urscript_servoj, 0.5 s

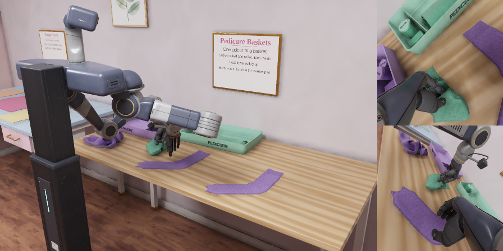R joints 55 74 -111 111 52 -42 25, 427 -100 87, 0 1 -100, 71 70 1, 35, tips 15 22 124, 21 72 125, 4 71 125, -12 71 121, -28 74 109. L joints -10 44 -3 59 3 -94 10, 553 89 47, -48 0 -88, -87 7 48, 2, tips 14 -37 125, 21 -55 127, 4 -54 126, -12 -45 121, -28 -49 109. Torso joints 609. Base. Camera -740 -1130 751, 75 58 -32, 61 -79 -2
servoj([0.9647, 1.2851, -1.9360, 1.9415, 0.9005, -0.7366, 0.4335]) # right
rq_move(163) # right
set_thumb([0.015, 0.022, 0.124]) # right
set_index([0.021, 0.072, 0.125]) # right
set_middle([0.004, 0.071, 0.125]) # right
set_ring([-0.012, 0.071, 0.121]) # right
set_little([-0.028, 0.074, 0.109]) # right
servoj([-0.1742, 0.7633, -0.0534, 1.0278, 0.0514, -1.6415, 0.1663]) # left
rq_move(249) # left
set_thumb([0.014, -0.037, 0.125]) # left
set_index([0.021, -0.055, 0.127]) # left
set_middle([0.004, -0.054, 0.126]) # left
set_ring([-0.012, -0.045, 0.121]) # left
set_little([-0.028, -0.049, 0.109]) # left
set_torso([0.609])
set_base([0.000, 0.000, 0.0000])

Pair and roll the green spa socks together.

set_index([0.021, 0.073, 0.124]) # right
set_middle([0.004, 0.072, 0.125]) # right
servoj([-0.1761, 0.7832, -0.0491, 0.9778, 0.0478, -1.6272, 0.1833]) # left
rq_move(255) # left
set_thumb([0.018, -0.064, 0.114]) # left
set_index([0.020, -0.038, 0.120]) # left
set_middle([0.004, -0.047, 0.122]) # left
set_little([-0.027, -0.050, 0.109]) # left
set_base([0.000, 0.000, -0.0002])
